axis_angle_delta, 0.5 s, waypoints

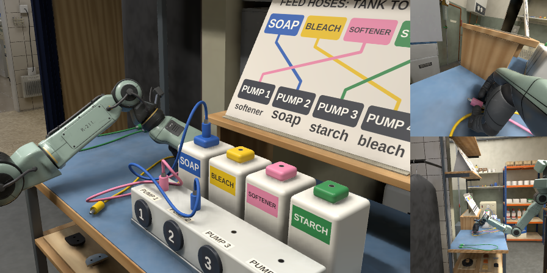R 539 528 2, 12 38 -92, 98 -20 5, 13, tips 23 32 128, 24 76 130, 8 52 90, -14 49 80. Base. Camera 904 -453 443, -31 89 -32, 94 33 0

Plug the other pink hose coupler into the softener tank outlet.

position: 0.0 0.0 -0.4; rotation: -0.92 -0.37 -0.10 0.3; gripper: 0.9; thumb: -0.2 0.0 0.0; index: 0.1 -0.9 0.0; middle: 0.0 0.0 0.0; ring: 0.0 0.0 0.0
base: 0.0 0.0 0.0
